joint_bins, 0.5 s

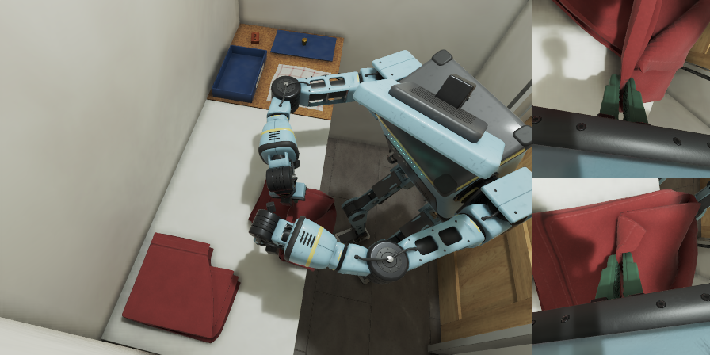R joints 118 24 -94 91 -76 95 13, 468 -100 50, -32 -6 -95, -78 58 22, 7. L joints 114 3 -84 51 92 -102 -77, 580 38 55, -26 2 -97, -78 59 22, 7. Torso joints 359. Base. Camera 772 349 1059, -21 -48 -85, -92 40 0

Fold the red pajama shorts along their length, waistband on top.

127 126 119 134 109 122 138 3 125 133 125 136 126 143 129 14 128 128 128 128
